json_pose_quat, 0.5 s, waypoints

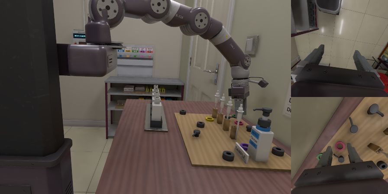R 187 -748 57, -11 -13 -99, -75 67 0, 48. L 442 245 273, 0 0 -100, 0 100 0, 94. Base. Camera -554 -312 310, 97 -2 -25, -1 -100 4
{"right": {"position": [0.187, -0.748, 0.057], "rotation": [0.078, 0.408, -0.909, 0.035], "gripper": 0.048}, "left": {"position": [0.442, 0.245, 0.273], "rotation": [0.001, 0.000, -1.000, 0.000], "gripper": 0.094}, "base": [0.000, 0.000, 0.000]}

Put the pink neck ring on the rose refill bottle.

{"right": {"position": [0.187, -0.749, 0.023], "rotation": [0.078, 0.409, -0.909, 0.034]}}
